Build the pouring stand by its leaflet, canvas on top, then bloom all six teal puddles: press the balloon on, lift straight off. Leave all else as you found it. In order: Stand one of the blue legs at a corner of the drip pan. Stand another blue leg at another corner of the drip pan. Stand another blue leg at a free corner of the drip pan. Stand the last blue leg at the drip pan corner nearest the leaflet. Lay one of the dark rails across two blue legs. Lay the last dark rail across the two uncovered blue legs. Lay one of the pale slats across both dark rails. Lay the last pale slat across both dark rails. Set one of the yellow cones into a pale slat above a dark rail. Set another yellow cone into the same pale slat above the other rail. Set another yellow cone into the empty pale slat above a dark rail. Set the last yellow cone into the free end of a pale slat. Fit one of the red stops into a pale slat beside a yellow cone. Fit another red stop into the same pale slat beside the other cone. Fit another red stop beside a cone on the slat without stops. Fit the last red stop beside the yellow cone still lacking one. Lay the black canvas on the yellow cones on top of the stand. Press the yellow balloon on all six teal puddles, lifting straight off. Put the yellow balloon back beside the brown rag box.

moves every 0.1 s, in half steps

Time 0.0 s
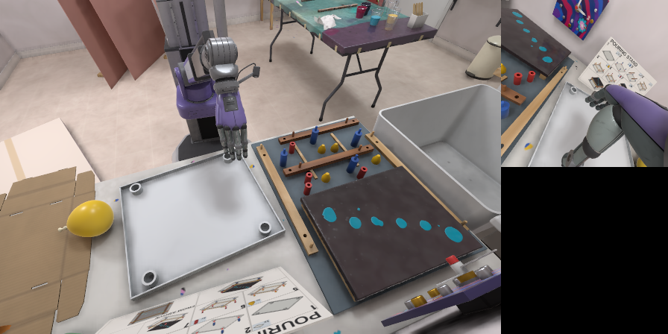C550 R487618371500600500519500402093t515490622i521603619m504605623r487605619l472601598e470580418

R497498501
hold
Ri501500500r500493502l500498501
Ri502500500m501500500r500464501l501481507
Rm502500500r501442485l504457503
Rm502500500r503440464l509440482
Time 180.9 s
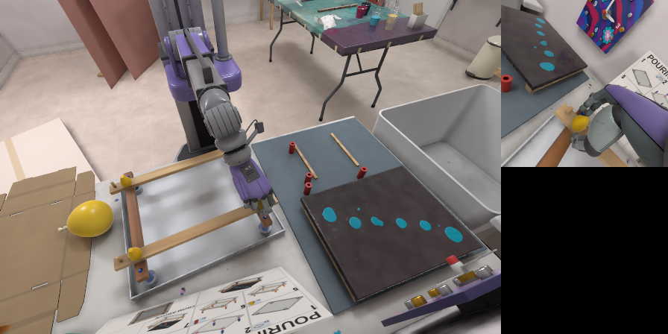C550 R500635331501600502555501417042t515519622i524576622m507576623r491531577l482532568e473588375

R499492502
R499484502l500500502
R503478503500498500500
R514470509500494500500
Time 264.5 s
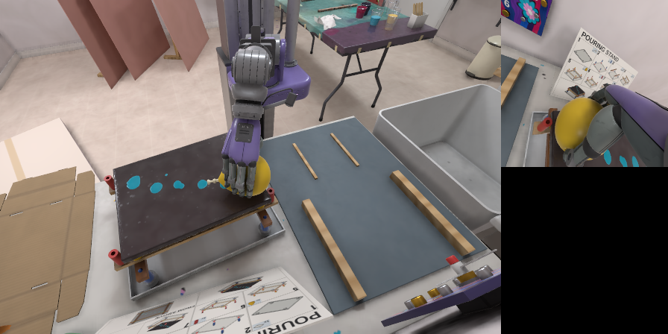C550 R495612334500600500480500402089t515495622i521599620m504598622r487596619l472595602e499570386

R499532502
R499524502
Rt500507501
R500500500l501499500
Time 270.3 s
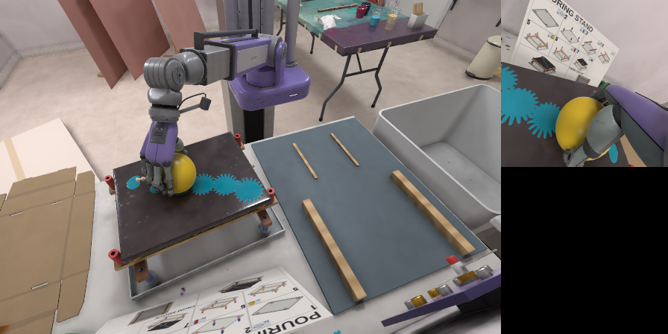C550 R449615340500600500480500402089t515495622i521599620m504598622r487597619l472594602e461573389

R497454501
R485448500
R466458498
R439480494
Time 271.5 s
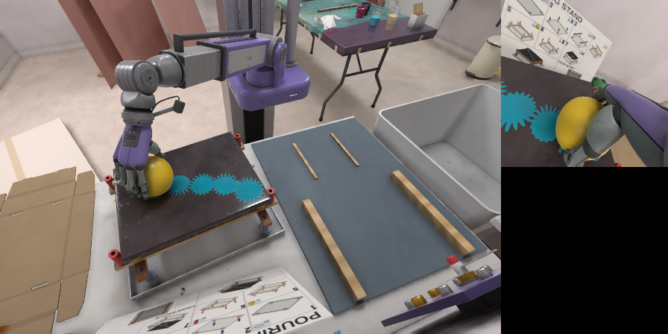C550 R435616338500600500480500402089t515495622i521599620m504598622r487597619l472594602e449573387

R500500500
R502476501
R498454504
R481446507
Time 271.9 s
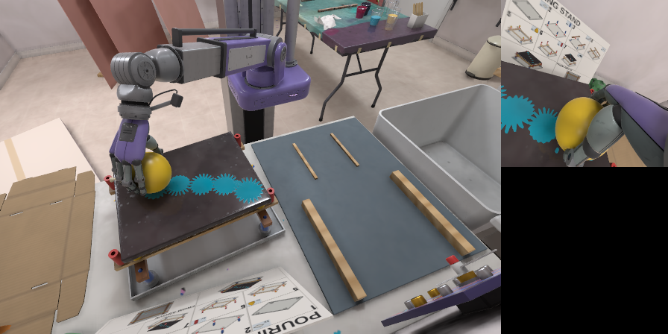C550 R434610338500600500480500402089t515495622i521599620m504598622r487597619l472594602e448569387

R461458513
R433480522
R418498526
R435518521
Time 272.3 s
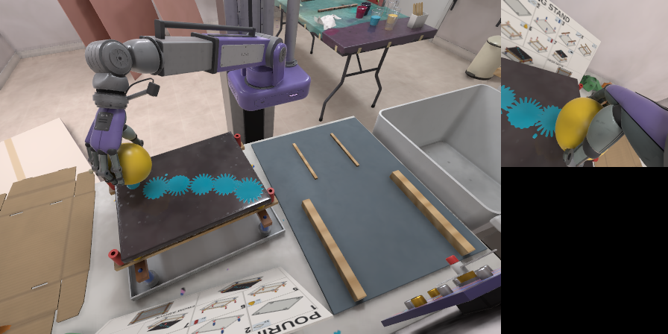C550 R421607342500600500480500402089t515495622i521599620m504598622r487597619l472594602e438565389

R466530511
R491536505
R499536502
R502532501
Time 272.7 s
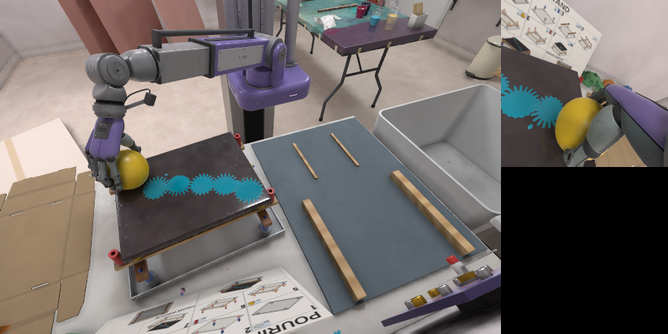C550 R419614342500600500480500402089t515495622i521599620m504598622r487597619l472594602e434571390

R502524501
hold
R502500501
R500474500
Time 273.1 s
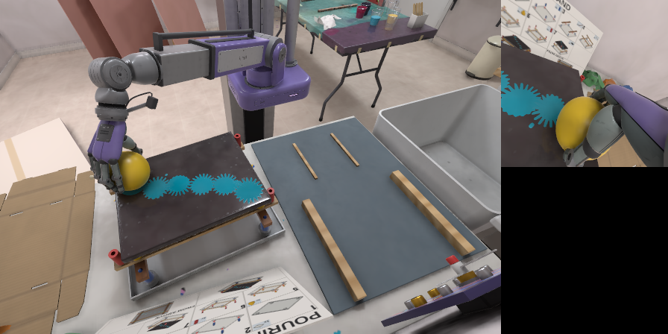C550 R419615342500600500480500402089t515495622i521599620m504598622r487597619l472594602e435572390

R500452500
R500442500
R502446501
R502466501
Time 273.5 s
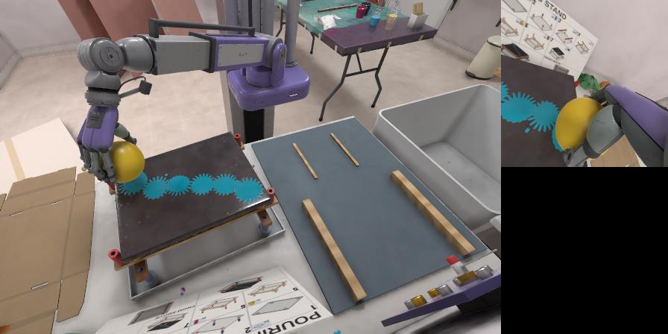C550 R418605342500600500480500402089t515495622i521599620m504598622r487597619l472594602e434564390

hold
hold
hold
hold
R493492497500498500500
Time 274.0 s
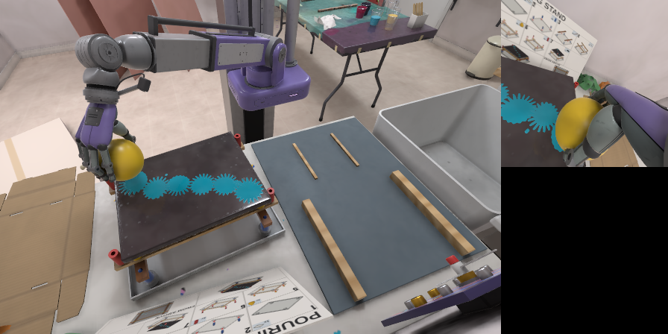C550 R419605342500600500480500402089t515495622i521599620m504598622r487597619l472594602e434563390

R479486493
R457488484500494500500
R436500477500490500500
R419524471500488500500
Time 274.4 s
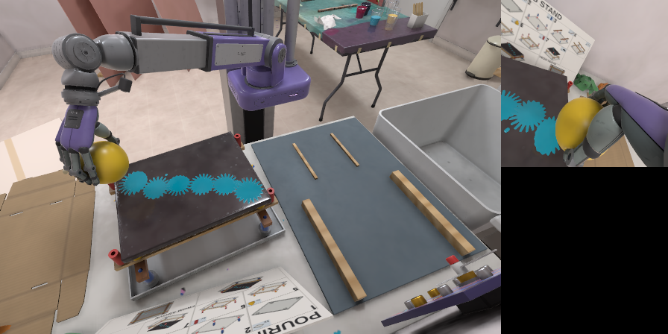C550 R409604338500600500486500401089t515495622i521599620m504598622r487597619l472594602e426561386

R410548470500488500500
R412568471500488500500
R419580471499490502500
R432590475499490502500
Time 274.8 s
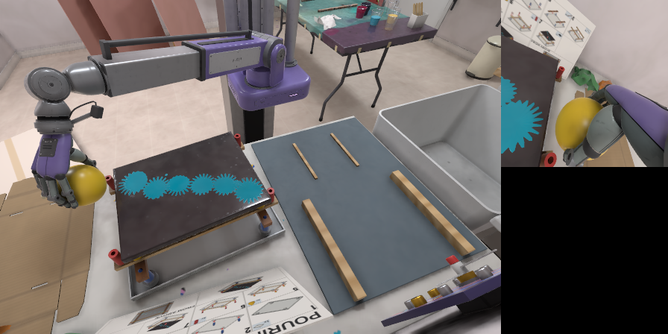C550 R392618332500600501493501400089t515495622i521599620m504598622r487597619l472594602e408571379

R446596479497492501500
R458600485
R471598491499496502500
R486588496
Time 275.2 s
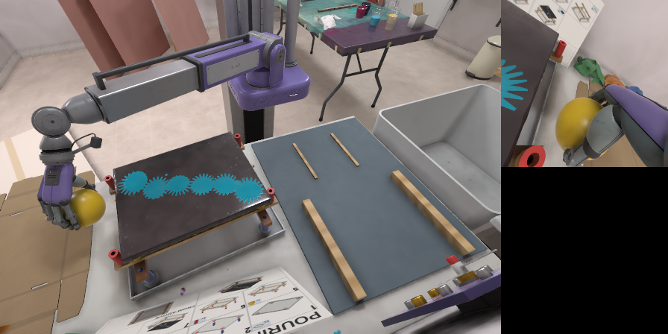C550 R384638329500600500498500400089t515495622i521599620m504598622r487597619l472594602e398588375

R494576499
R500556500
R502536501
R502516501500500500500
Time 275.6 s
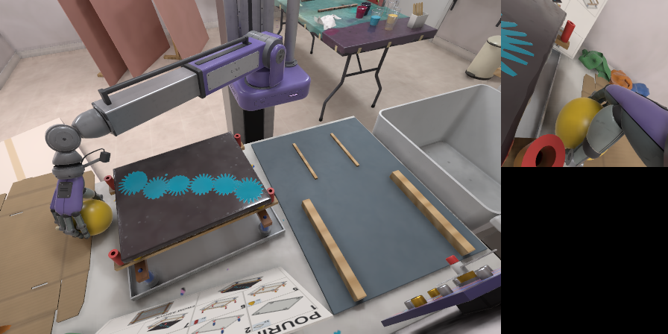C550 R383649329500600500498500400089t515495622i521599620m504598622r487597619l472594602e397599375

hold
hold
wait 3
R504496502
hold
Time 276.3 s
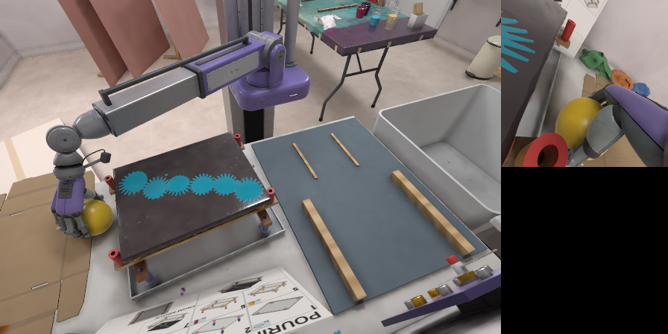C550 R383649329500600500498500400089t515495622i521599620m504598622r487597619l472594602e397600375

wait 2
Rl500499501
Rt500500501i500503499m500504499r500504499l500504498
R502496501t499489498i500513494m500514495r500516495l500512494
R502494501t501481494i500517491m500520492r500518494l499520487
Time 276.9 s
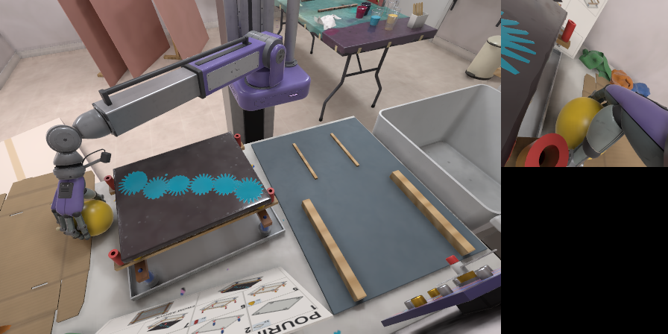C550 R383649329500600500498500400093t515491622i522604618m504604621r487602617l472598600e398600375

Rt499482493i500514491m500516493r500517493
R501494503t500489494m500509495r500510495
R501486503t498496497l500504496
R502472501t500499499l500502498
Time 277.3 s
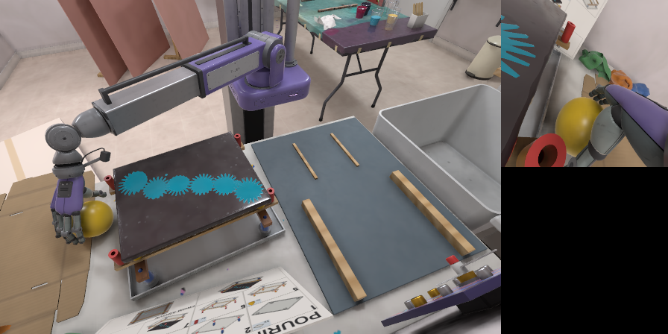C550 R383648329500600500498500400093t515474615i522618610m504620613r487619610l471614589e398599375

R502450501
R500430500
R500414500
R502410501
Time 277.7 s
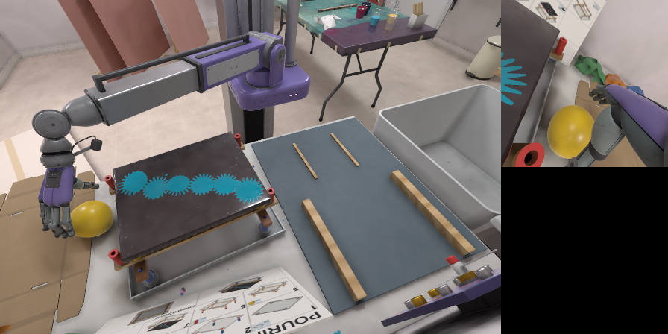C550 R383635329500600500498500400093t515474615i522618609m504620613r487620610l471615588e397588375

R502412501
R502422501
R502440501
R502460501
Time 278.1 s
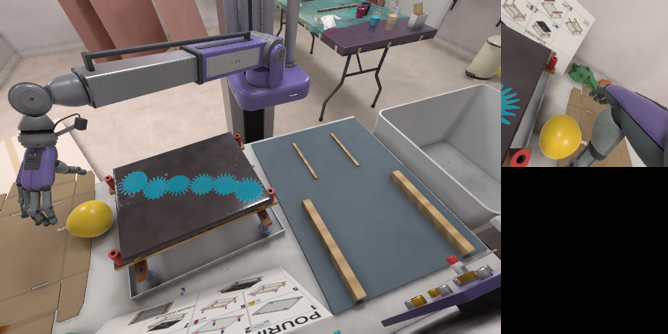C550 R383620329500600500498500400093t515474615i522618609m504620613r487620610l471615588e397575375

R502480501
hold
hold
hold
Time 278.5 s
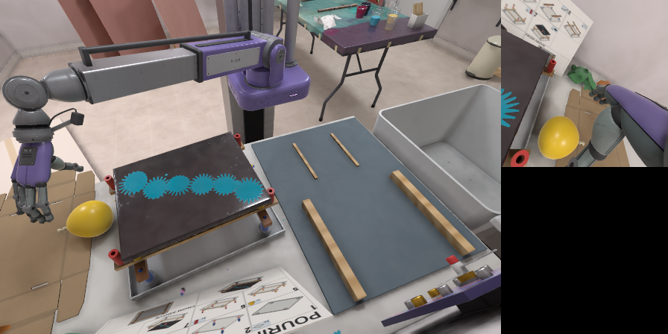C550 R383618329500600500498500400093t515474615i522618609m504620613r487620610l471615588e397573375

hold
hold
hold
hold
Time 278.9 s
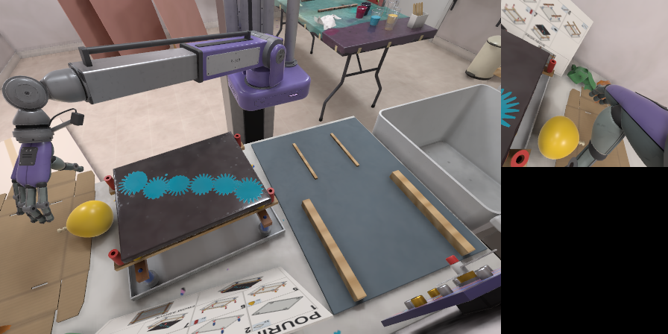C550 R383618329500600500498500400093t515474615i522618609m504620613r487620610l471615588e397573375

hold
hold
hold
hold
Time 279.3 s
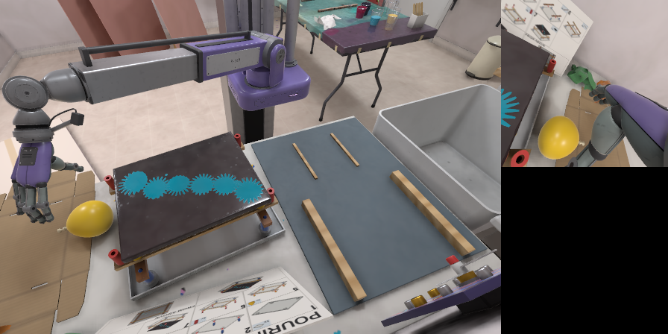C550 R383618329500600500498500400093t515474615i522618609m504620613r487620610l471615588e397573375

done
